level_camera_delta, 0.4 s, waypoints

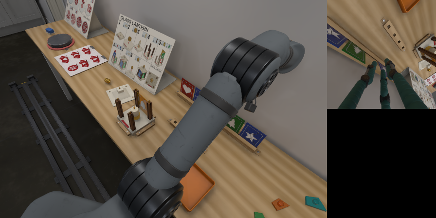R 241 529 485, -24 93 26, -75 -1 -66, 30. Base. Camera 1490, 2 76 65, 100 -2 0

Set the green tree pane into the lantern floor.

R588503480501500499500 B500500500
